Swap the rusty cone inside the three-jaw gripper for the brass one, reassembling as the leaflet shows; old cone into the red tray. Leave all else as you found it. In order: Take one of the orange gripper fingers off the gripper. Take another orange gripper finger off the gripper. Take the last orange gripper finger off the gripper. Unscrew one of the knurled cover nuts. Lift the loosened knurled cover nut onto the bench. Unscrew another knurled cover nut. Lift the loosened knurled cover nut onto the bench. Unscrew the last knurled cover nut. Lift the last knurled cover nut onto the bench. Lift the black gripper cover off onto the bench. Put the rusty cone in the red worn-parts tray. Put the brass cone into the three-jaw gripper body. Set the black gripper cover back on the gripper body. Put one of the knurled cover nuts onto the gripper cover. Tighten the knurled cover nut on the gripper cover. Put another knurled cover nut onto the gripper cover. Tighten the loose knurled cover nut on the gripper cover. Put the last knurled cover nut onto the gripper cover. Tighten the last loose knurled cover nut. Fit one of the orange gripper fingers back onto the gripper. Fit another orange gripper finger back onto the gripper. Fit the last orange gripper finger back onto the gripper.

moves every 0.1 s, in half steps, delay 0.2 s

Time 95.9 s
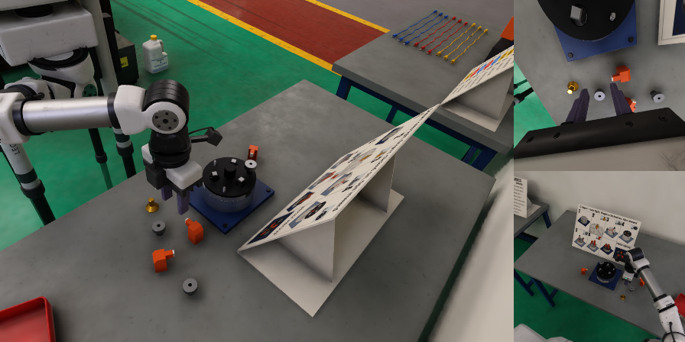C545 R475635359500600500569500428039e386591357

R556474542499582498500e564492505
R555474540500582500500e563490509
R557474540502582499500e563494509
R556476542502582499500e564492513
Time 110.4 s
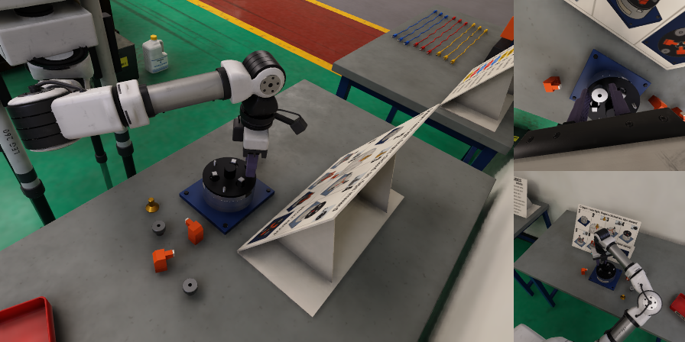C545 R511633385500600500489500401035e425590362

R500500500500626500500e500500500
R500500500502626499500e503510497
R500500500500624500500e501498502
R500500500500624500500e500500500
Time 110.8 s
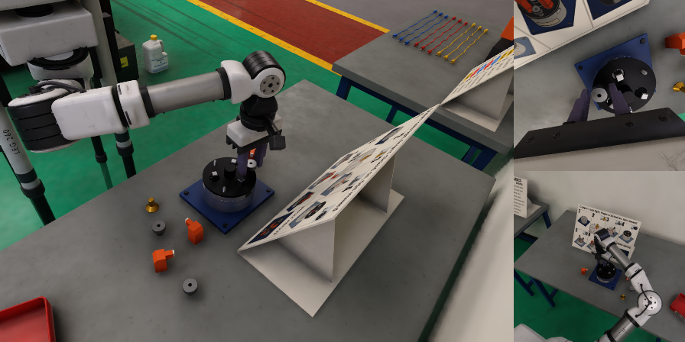C545 R511633385500600500415500447035e425591362

R500500500500626500500e498496501
R500500500502626499500
R500500500500626500500e497490505
R500498500500618500479e499494502
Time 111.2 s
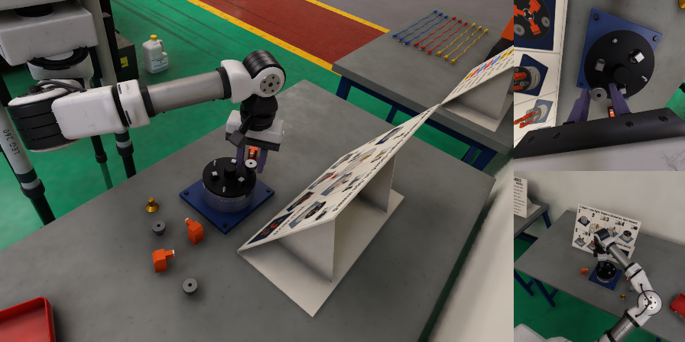C545 R511633385500600500405500533035e425590362

R500502500500576500500
R499502498500530500500
R500500500
hold
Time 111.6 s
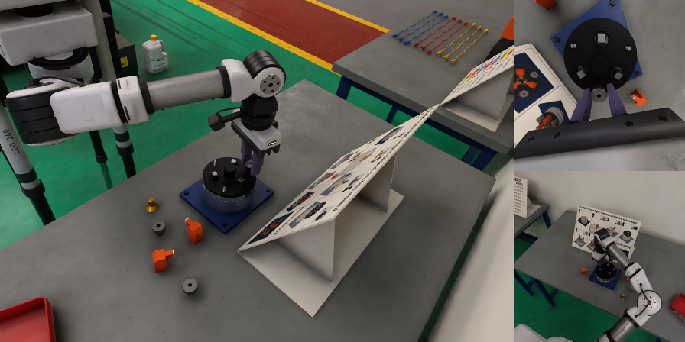C545 R511633385500600500446500584026e424588363

hold
R500500500500450500500
R500500500500400500500
R500500500500376500500
R500500500500374500500e513540488
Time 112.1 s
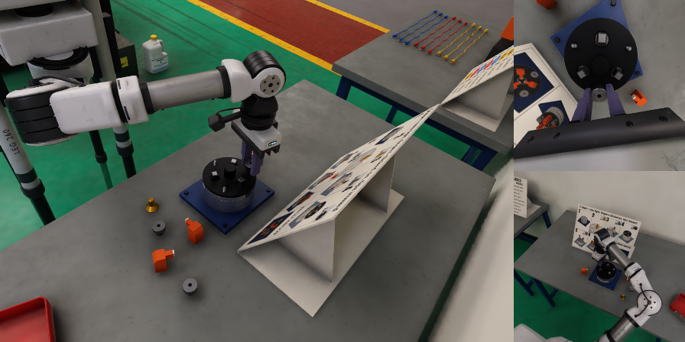C545 R511633385500600500437500578025e425589363

R500500500500374500500
R500500500498374501500
R500500500498376501500
R500500500498374501500e503508497
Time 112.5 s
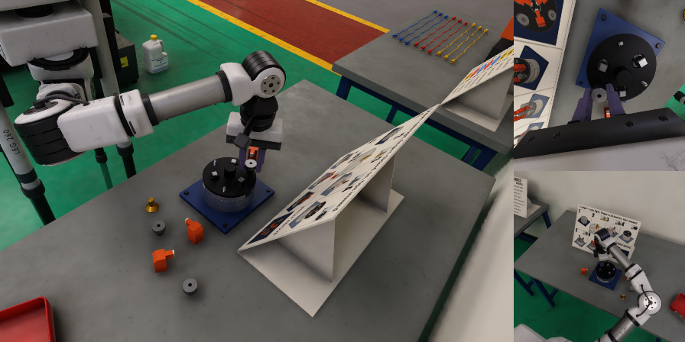C545 R511633385500600500400500500025e427597360

R500500500500374500500
R500500500500374500500e502502499
R500500500498374501500e499494502
R500500500498374501500
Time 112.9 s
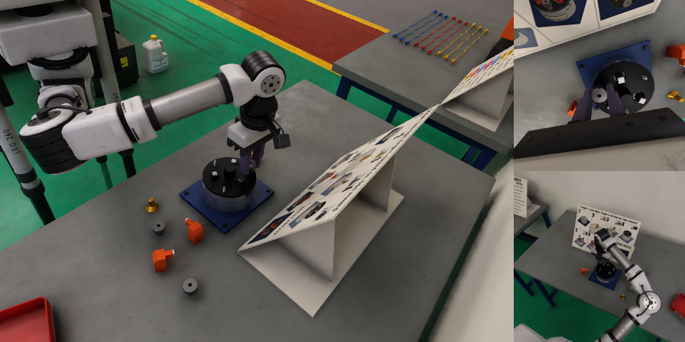C545 R511633385500600500438500422025e428600359

R500500500498374501500e501496502
R500500500498374501500e501494502
R500500500498374501500
R500500500498374501500e501496502
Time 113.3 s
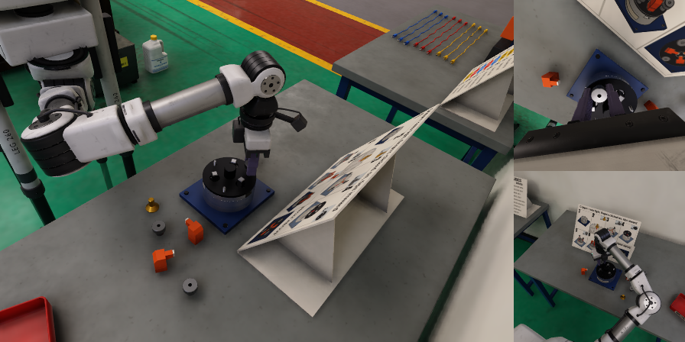C545 R511633385500600501523501403025e428600359

R500500500498374501500
R500500500498376501500e496494501
R500500500498374501500e498494501
R500500500498374501500
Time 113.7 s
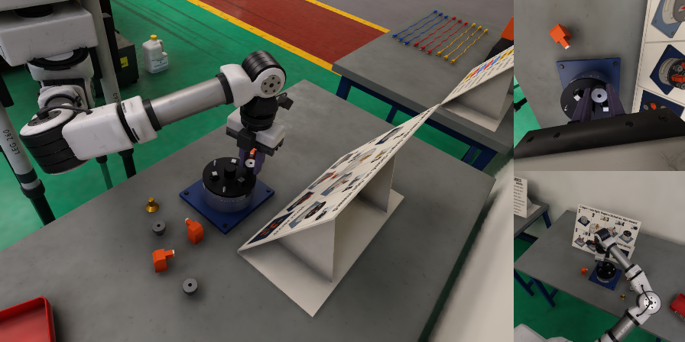C545 R511633385500600500590500457025e428600359

R500500500498374501500e498498501
R500500500500374500500
R500500500500374500500e498498501
R500500500500374500500e498494501
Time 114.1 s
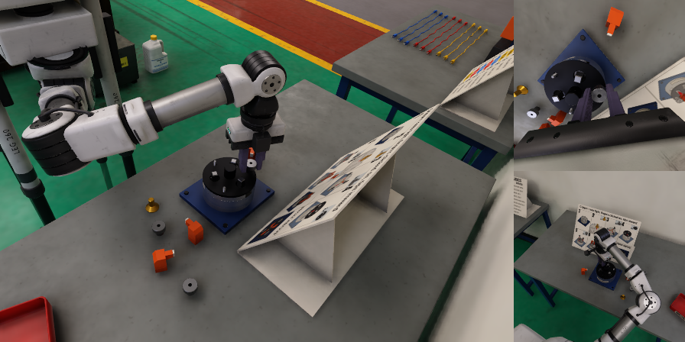C545 R511633385500600500590500544025e428600360

R500500500498374501500
R500500500498382501515
R500500500500424500510
hold
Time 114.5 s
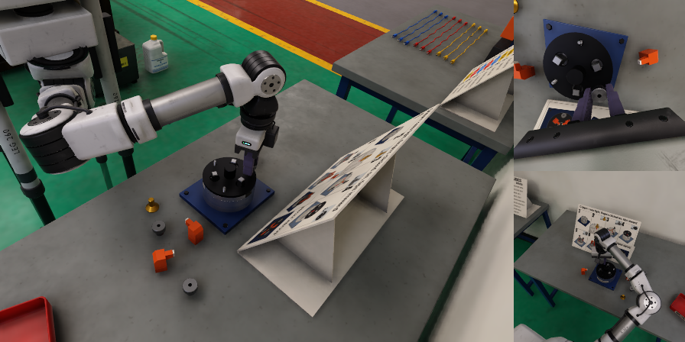C545 R511633385500600500533500595025e428600359

hold
hold
hold
R500498500500508500500
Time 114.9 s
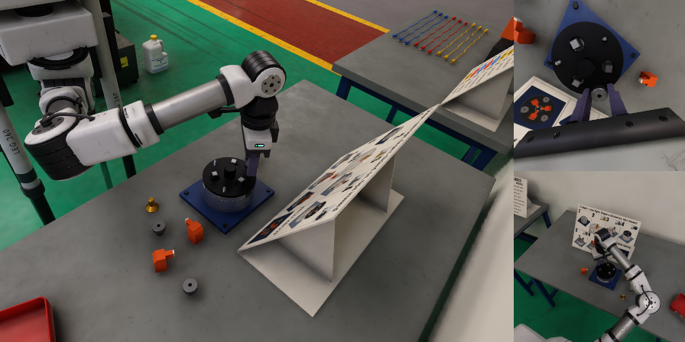C545 R511633385500600501488500599035e429602359

R500500500500548500500
R500500500500594500500
R498500501500620500500
R500500500500626500500
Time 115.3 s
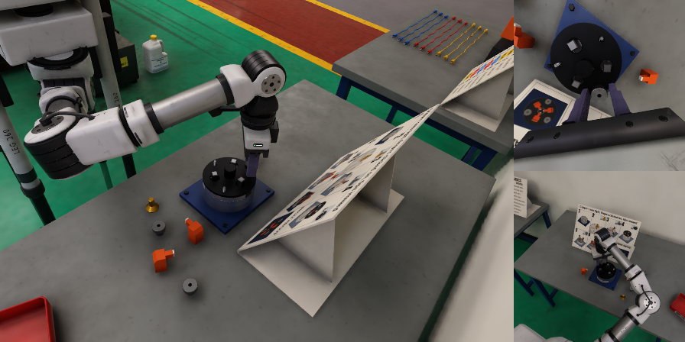C545 R511633385500600500501500600035e429601359

R500500500502626499500e486464510
R500500500502626499500
R500498500500626500500
R500500500500626500500e493480506
